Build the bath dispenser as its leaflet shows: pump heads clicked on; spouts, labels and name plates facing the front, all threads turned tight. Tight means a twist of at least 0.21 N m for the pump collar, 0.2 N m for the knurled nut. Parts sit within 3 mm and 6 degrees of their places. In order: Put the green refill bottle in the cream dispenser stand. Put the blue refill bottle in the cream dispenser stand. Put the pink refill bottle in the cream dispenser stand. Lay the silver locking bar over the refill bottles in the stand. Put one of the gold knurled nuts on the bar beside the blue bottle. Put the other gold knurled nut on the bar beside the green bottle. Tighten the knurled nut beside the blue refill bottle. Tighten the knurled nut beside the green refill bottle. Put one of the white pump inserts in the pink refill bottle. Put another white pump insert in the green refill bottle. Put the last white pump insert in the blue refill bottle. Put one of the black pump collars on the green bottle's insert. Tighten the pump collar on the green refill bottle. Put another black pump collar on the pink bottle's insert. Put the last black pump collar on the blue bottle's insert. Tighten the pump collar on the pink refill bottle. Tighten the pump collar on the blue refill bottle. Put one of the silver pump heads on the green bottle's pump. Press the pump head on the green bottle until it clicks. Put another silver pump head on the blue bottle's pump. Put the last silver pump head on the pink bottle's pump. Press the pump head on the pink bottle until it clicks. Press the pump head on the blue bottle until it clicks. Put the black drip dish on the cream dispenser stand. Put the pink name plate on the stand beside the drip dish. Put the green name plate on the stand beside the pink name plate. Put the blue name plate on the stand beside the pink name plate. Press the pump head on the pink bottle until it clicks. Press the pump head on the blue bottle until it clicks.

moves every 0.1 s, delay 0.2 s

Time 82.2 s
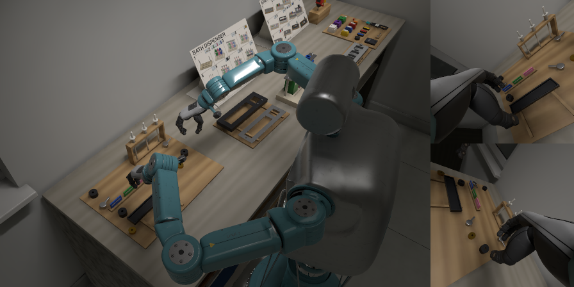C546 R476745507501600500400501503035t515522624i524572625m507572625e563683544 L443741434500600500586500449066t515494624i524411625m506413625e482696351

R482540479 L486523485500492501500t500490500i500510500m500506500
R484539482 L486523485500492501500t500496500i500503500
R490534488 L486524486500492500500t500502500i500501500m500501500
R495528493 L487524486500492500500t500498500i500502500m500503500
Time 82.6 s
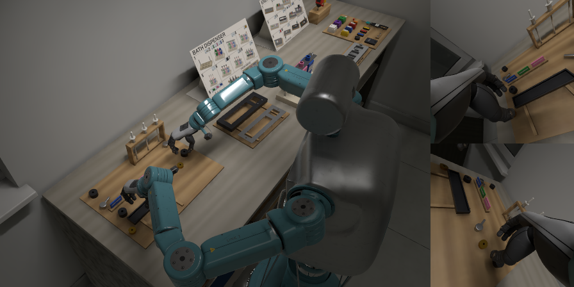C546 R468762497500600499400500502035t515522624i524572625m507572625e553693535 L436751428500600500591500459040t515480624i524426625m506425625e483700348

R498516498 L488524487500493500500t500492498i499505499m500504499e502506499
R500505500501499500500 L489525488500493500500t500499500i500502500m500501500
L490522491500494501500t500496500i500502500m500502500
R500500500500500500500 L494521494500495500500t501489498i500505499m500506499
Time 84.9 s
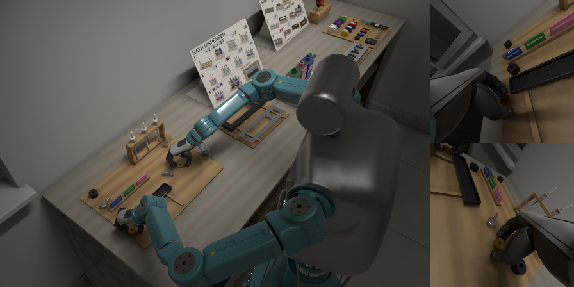C546 R465778495500600500400500502033t515523624i524570626m507570625e549703529 L428778419500600500597500478032t515477625i524429625m506430625e485712351

Rt501511497i499495498m499495498 Lt501487496i499506498m500506497
Rt501517495i499492497m499492497 Lt501481494i499509498m500510497
R500498500t501513497i499493499m499493498 L500498500i499509498
R500487502i499494499 L500488500
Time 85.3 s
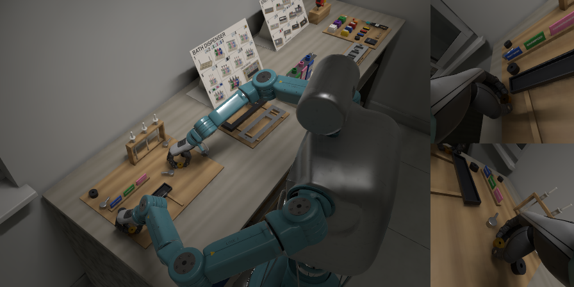C546 R465778495500600500400500502020t516530623i524565625m506566624e549703529 L428778419500600500597500478020t516469623i524434625m506435624e485712351

R501474504i499494499m500493498 L501476501500499500500e497488497
R504463512t500513496i499493498 L502465507500497500500e495484500
R506457520t500514496i499492498m500492497 L504458512500495500500e493483505
R508454526 L505454516500495500500e493483509
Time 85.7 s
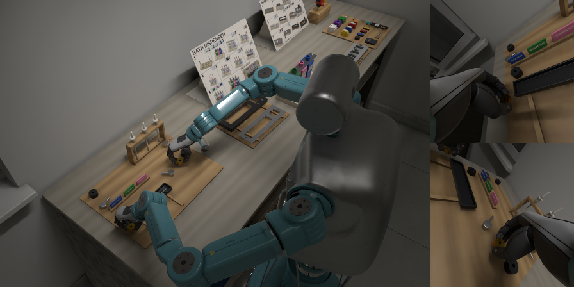C546 R466770496500600500400500502019t516531623i524564625m506565625e549700530 L428771420500600500598500479018t515469624i524435625m507435625e485709350

R509454528500501500500t501515496m500491497 L506454517500495500500e493484512
R509455529 L506454519500495500500e492483517
R509457529t501516495 L506455520500495500500e492482519
R509457530 L506455520500495500500e493481520
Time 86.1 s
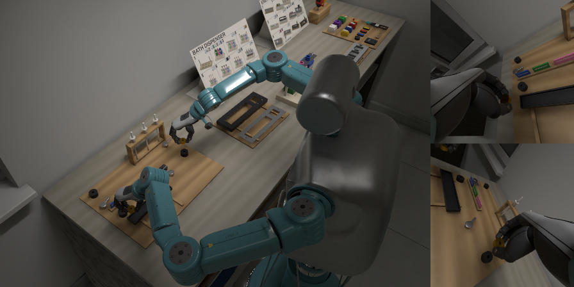C546 R469751507499600500400499503018t515531624i524563625m506565625e556689539 L431752426500600500599500486018t515469624i524435625m507435625e482702353

R508458529500501500500 L506457518500495500500e494481521
R507465525 L505464515500495500500
R506474520 L503473512
R503485511 L501485507500499499500
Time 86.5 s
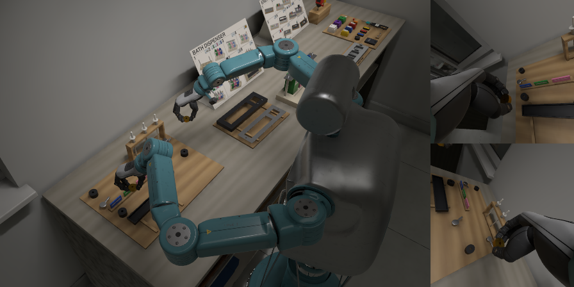C546 R473733519499600500400499504018t515531624i524563625m506565625e565680544 L433733434499600500600501494018t515469624i524435625m507435625e479694361

hold
hold
hold
hold
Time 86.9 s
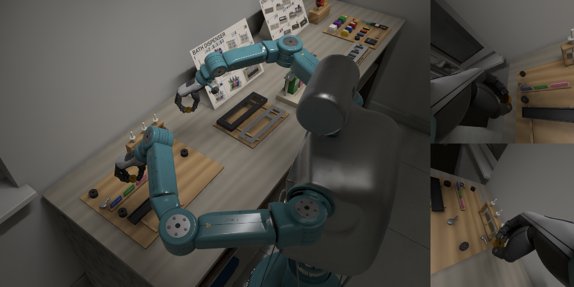C546 R474728523500600500400500504018t515531624i524563625m506565625e568678546 L434728437500600500600500496018t515469624i524435625m507435625e479691366

hold
hold
R500501500 L500501500
Lt502485496m499508497
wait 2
B500499500
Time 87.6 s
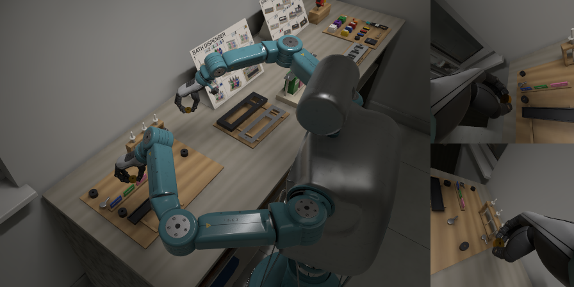C546 R474728523500600500400500504018t515531624i524563625m506565625e568678546 L434728437500600500600500496018t515469624i524435625m507435625e479691365

B498495500
B496490500
R502499501 B494485500
B492480500
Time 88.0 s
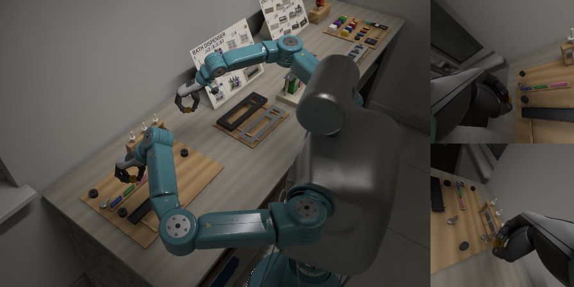C546 R475728524500600500400500504018t515531624i524563625m506565625e568678547 L434728437500600500600500496018t516468624i524435625m506436625e479691366

B491475500
B489470500
B487465500
B485461500
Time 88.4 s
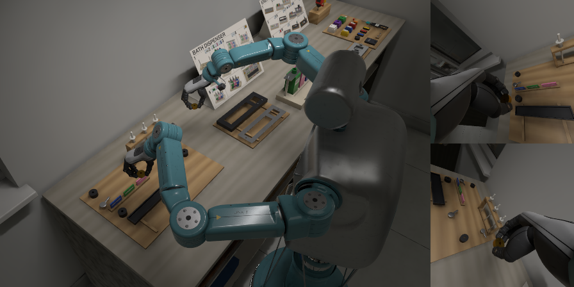C546 R482728530500600500400500504018t515531624i524563625m506565625e575678553 L441728444500600500600500496018t516468624i524435625m506436625e486691372

B484457501
B483453501
B481450500
B480447500
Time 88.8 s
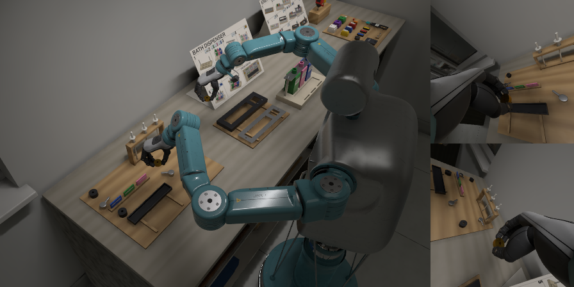C546 R495728543500600500400500504018t515531624i524563625m506565625e588678566 L454728456500600500600500496018t516468624i524435625m506436625e499691385

B479443500
B478440500
B477438500
B476437501
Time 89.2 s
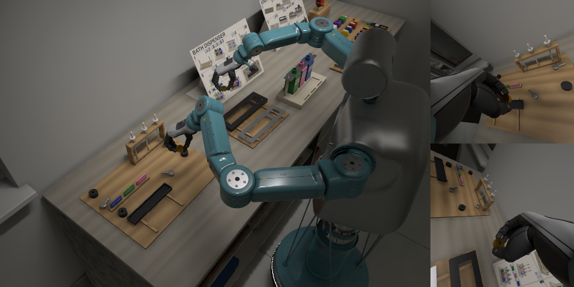C546 R512728560500600500400500504018t515531624i524563625m506565625e606678583 L472728474500600500600500496018t516468624i524435625m506436625e517691403

B475435501
B475434500
B475433500
B475432501
